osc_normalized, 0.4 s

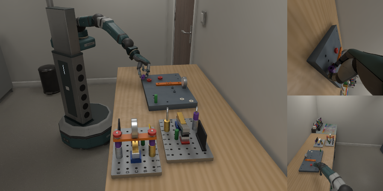R -139 -821 56, -56 -32 -77, 45 -89 5, 6, tips 15 31 124, 16 61 126, 6 44 67. Base. Camera -1168 -1610 596, 70 54 -46, 60 -80 -2

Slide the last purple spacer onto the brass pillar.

[-0.004, 0.003, 0.100, 0.000, 0.000, 0.000, 1.00, 0.000, 0.000, 0.000, 0.000, 0.000, 0.000, 0.000, 0.001, -0.015, 0.000, 0.000, 0.000]
